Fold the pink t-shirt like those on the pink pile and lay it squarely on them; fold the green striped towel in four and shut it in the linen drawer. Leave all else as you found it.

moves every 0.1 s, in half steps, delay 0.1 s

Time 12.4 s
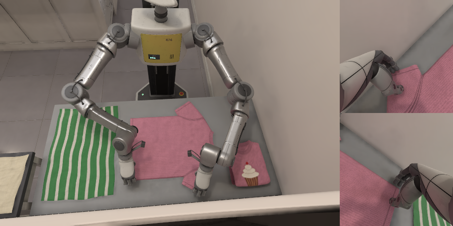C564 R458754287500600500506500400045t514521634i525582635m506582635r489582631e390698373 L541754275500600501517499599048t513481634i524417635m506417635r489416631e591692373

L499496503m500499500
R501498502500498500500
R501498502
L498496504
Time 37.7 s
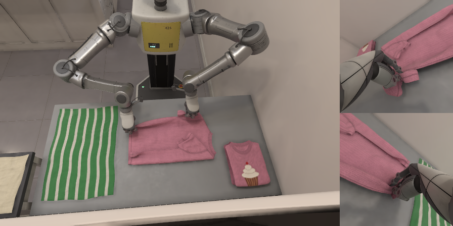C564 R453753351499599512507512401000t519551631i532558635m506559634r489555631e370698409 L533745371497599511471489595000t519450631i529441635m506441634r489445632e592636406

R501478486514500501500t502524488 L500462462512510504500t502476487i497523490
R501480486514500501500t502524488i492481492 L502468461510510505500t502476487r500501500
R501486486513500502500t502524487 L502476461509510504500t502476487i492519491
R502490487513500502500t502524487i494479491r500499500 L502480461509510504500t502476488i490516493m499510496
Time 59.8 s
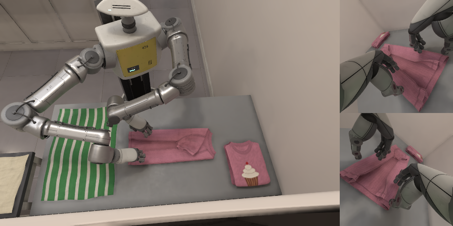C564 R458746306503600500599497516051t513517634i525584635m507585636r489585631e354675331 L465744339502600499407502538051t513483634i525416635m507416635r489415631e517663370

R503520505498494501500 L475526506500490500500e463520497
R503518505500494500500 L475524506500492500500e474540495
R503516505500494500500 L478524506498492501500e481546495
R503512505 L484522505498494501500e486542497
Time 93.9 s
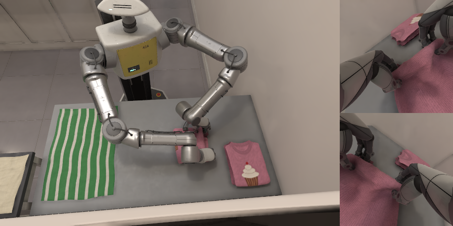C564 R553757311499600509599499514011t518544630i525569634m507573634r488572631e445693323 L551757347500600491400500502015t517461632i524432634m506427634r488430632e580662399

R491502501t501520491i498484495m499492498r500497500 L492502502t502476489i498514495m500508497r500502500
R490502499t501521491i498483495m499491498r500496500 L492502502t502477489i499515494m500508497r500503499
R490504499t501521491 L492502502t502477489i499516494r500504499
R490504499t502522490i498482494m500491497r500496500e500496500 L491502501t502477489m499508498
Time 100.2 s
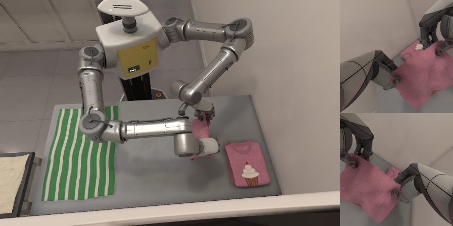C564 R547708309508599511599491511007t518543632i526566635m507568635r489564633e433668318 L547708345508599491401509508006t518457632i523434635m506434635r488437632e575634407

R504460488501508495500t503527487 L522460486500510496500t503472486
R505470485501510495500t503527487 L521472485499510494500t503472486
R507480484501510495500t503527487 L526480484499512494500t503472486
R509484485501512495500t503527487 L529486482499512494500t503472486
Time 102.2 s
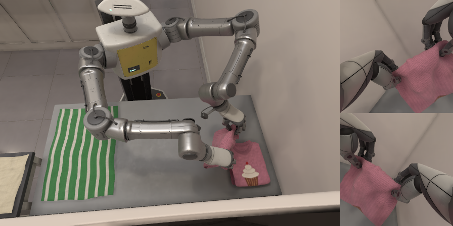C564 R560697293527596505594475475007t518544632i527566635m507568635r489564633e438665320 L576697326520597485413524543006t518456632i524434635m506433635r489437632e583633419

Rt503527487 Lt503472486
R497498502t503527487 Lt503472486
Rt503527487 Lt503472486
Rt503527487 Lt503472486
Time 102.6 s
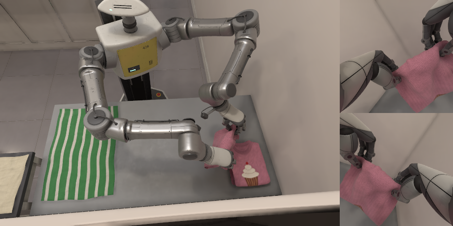C564 R560697293527596505594475475007t518544632i527566635m507568635r489564633e438665320 L576697326520597485413524543006t518456632i524434635m506433635r489437632e583633419

Rt503527487 Lt503472486
Rt503527487 Lt503472486
Rt503527487 Lt503472486
Rt503527487 Lt503472486
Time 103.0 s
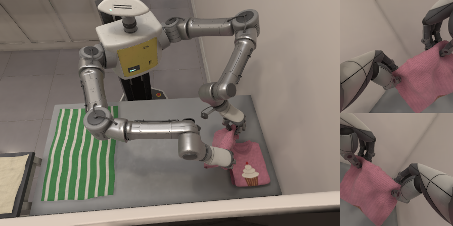C564 R560697293527596505594475475007t518544632i527566635m507568635r489564633e438665320 L576697326520597485413524543006t518456632i524434635m506433635r489437632e583633419

Rt503527487 Lt503472486
Rt503527487 Lt503472486
Rt503527487 Lt503472486
Rt503527487 Lt503472486
Rt503527487 Lt503472486
Rt503527487 Lt503472486
Rt503527487 Lt503472486
Rt503527487 Lt503472486
Rt503527487 Lt503472486
Rt503527487 Lt503472486
Rt503527487 Lt503472486
Rt503527487 Lt503472486
Rt503527487 Lt503472486
Rt503527487 Lt503472486
Rt503527487 Lt503472486
Rt503527487 Lt503472486
Rt503527487 Lt503472486
Rt503527487 Lt503472486
Rt503527487 Lt503472486
Rt503527487 Lt503472486
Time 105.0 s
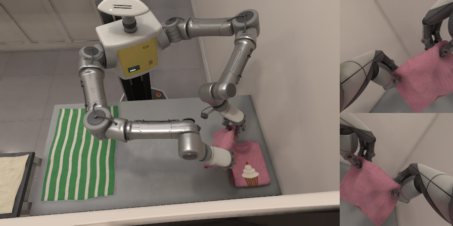C564 R560697293527596505594475475007t518544632i527566635m507568635r489564633e438665320 L576697326520597485413524543006t518456632i524435635m506434635r489437632e583633419

Rt503527487 Lt503472486
Rt503527487 Lt503472486
Rt503527487 Lt503472486
Rt503527487 Lt503472486
Rt503527487 Lt503472486
Rt503527487 Lt503472486
Rt503527487 Lt503472486 B501501499
Rt503527487 Lt503472486 B507507494
Rt503527487 Lt503472486 B517517485
Rt503527487 Lt503472486 B525525477
R508504498501500502500t503527487 Lt503472486 B525525477
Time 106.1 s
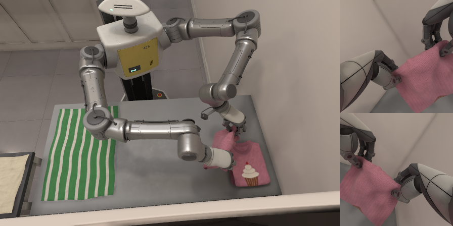C564 R560696291527596504593475473007t518544632i527566635m507568635r489564633e439665319 L576696323520597484414525544006t518456632i524435635m506434635r489437632e586633416

Rt503527487 Lt503472486 B517517485
Rt503527487 Lt503472486
Rt503527487 Lt503472486
Rt503527487 Lt503472486
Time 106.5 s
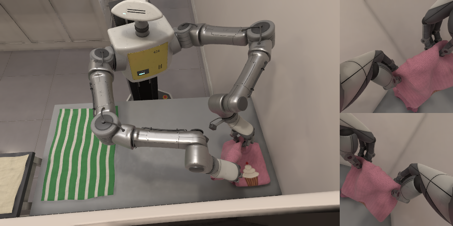C564 R565699281526596504592477469007t518544632i527566635m507568635r489564633e443664317 L582699312518597484416523548006t518456632i524435635m506434635r489438632e594633406

Rt503527487 Lt503472486
Rt503527487 Lt503472486
Rt503527487 Lt503472486
Rt503527487 Lt503472486
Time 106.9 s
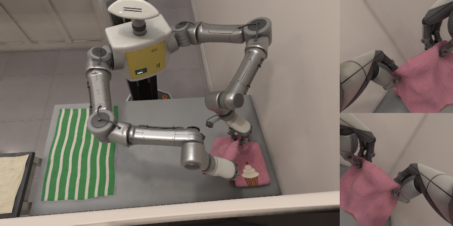C564 R562697282527596504592476469007t518544632i527566635m507568635r489564633e443665317 L580697313519597484416524548006t518456632i524435635m506434635r489438632e594633406

Rt503527487r500497499 Lt503472486
Rt503527487 Lt503472486
Rt503527487 Lt503472486
Rt503527487 Lt503472486
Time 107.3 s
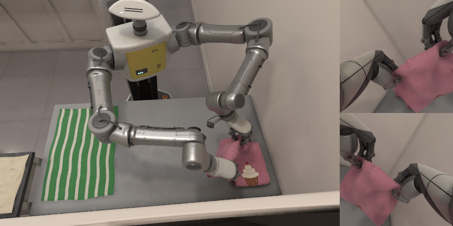C564 R563697282527596504592476469007t518544632i527566635m507568635r489564633e443664317 L580697314519597484416524548006t518456632i524435635m506434635r489438632e594633406

Rt503527487 Lt503472486
Rt503527487 Lt503472486
Rt503527487 Lt503472486
Rt503527487 Lt503472486
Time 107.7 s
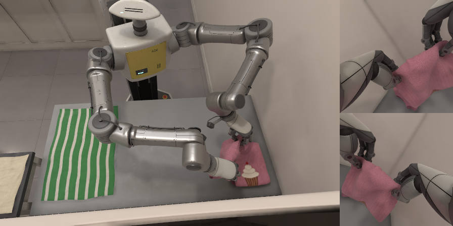C564 R563697282527596504592476469007t518544632i527566635m507568635r489564632e443665317 L581698313519597484416524548006t518456632i524435635m506434635r489438632e594633406

Rt503527487 Lt503472486
Rt503527487 Lt503472486
Rt503527487 Lt503472486
Rt503527487 Lt503472486
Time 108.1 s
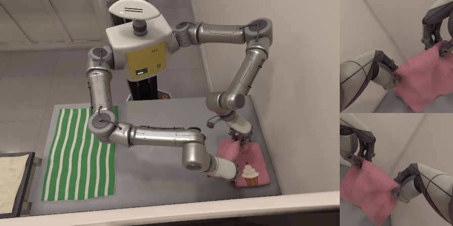C564 R563697282527596504592476469007t518544632i527566635m507568635r489564632e443665317 L580697313519597484416524548006t518456632i524435635m506434635r489438632e594633406

Rt503527487 Lt503472486
Rt503527487 Lt503472486
Rt503527487 Lt503472486
Rt503527487 Lt503472486
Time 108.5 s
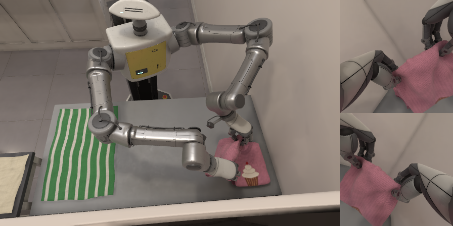C564 R563697282527596504592476469006t518544632i527566635m507568635r489564632e443665317 L580697313519597484416524548006t518456632i524435635m506434635r489438632e594633406

Rt503527487 Lt503472486
Rt503527487 Lt503472486
Rt503527487r500497499 Lt503472486
Rt503527487 Lt503472486
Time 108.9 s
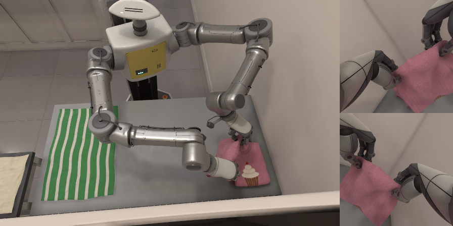C564 R563697282527596504592476469006t518544632i527566635m507568635r489564632e443665317 L580697313519597484416524548006t518456632i524435635m506434635r489438632e594633406

Rt503527487 Lt503472486
Rt503527487 Lt503472486
Rt503527487 Lt503472486
Rt503527487 Lt503472486
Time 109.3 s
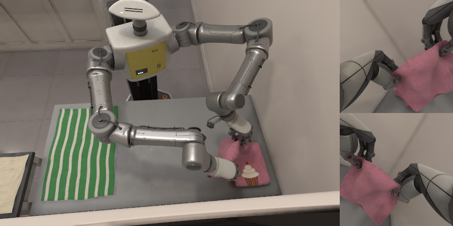C564 R563697282527596504592476469006t518544632i527566635m507568635r489564632e443665317 L580697313519597484416524548006t518456632i524435635m506434635r489438632e594633406

Rt503527487 Lt503472486
Rt503527487m499489496 Lt503472486
Rt503527487i495480493 Lt503472486
Rt503527486i495480492 Lt503472486
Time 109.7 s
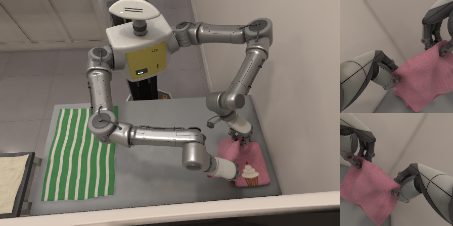C564 R563697282527596504592476469006t518544632i527566635m507568635r489564632e443665317 L580697313519597484416524548006t518456632i524435635m506434635r489438632e594633406

Rt503527486i496479492m500489495r500497499 Lt503472486
Rt503528486m500489495r500497499 Lt503472486
Rt503528486 Lt503472486
Rt503528486 Lt503472486
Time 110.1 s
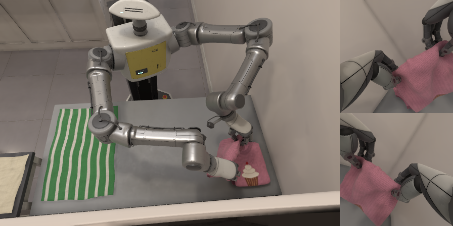C564 R563697282527596504592476469006t518544632i525566636m507567635r488563632e443665317 L580697313519597484416524548006t518456632i524435635m506434635r489438632e594633406

Rt503528486 Lt503472486
Rt503528486 Lt503472486
Rt503528486 Lt503472486
Rt503528486 Lt503472486
R499498503500502500500t503528486 L502498499t503472486
R503498501499504498500t503528486 L508498498499502498500t503472486
R506498499501504497500t503528486 L515498493499506498500t503472486
R508498498501506497500t503528486 L520498490499506498500t503472486
R510498497501508497500t503528486 L525498487499506498500t503472486
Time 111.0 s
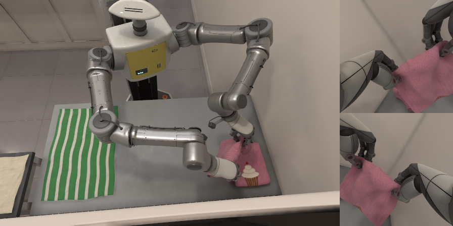C564 R564697282528596503591475467006t518544632i525566636m507567635r488563632e443665317 L583697312519597483417525550006t518456632i524435635m506434635r489438632e595633407

R512498497500510496500t503528486 L527498486498508497500t503472486
R513498494500510496500t503528486 L530496484498510497500t503472486
R516498495500512496500t503528486 L532496480498510497500t503472486
R516498492500514496500t503528486 L536498478498510497500t503472486
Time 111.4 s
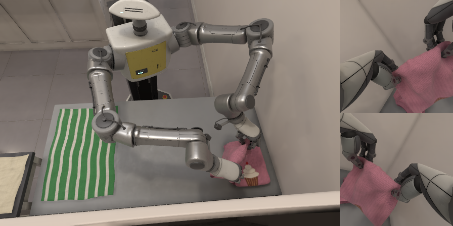C564 R567697280530595502588473461006t518544632i525566636m507567635r488563632e445665317 L589697308519596481421527555006t518456632i524435635m506434635r489438632e597635409

R519498493499514494500t503528486 L539498476495512496500t503472486
R519498493499514494500t503528486 L541498475495514496500t503472486
R521500492499516494500t503528486 L543498474495514496500t503472486
R521500492499516494500t503528486 L542498472497514495500t503472486
